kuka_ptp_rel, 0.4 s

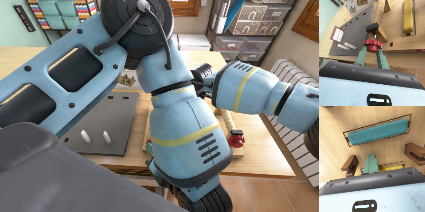R joints 110 -4 -104 62 -81 79 -45, 520 63 36, 0 0 -100, -94 -35 0, 0. L joints 132 -12 -125 127 94 -104 131, 320 129 82, 49 72 -50, 25 -66 -71, 30. Torso joints 471. Base. Head 24 45. Camera 143 33 474, 65 29 -71, 40 -91 0

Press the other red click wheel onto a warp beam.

R: PTP_REL {A1 0.01, A2 -0.04, A3 0.01, A4 -0.14, A5 0.02, A6 0.03, A7 -0.09}
R: GRIP(0.4)
L: PTP_REL {A1 -0.25, A2 0.07, A3 -0.37, A4 -0.46, A5 -0.20, A6 0.15, A7 -0.33}
L: GRIP(0.1)
